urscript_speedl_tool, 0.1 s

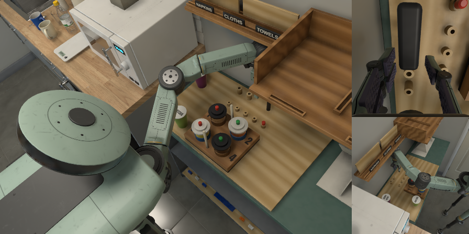R 172 1011 828, 0 100 0, -72 0 -70, 46. Base. Camera 1128, -17 79 58, 98 21 0

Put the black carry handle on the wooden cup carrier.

speedl(in_tool([0.111, -0.002, 0.011, 0.00, 0.00, 0.00]), a=5)
rq_move(156)
set_base([0.000, 0.000, 0.00])
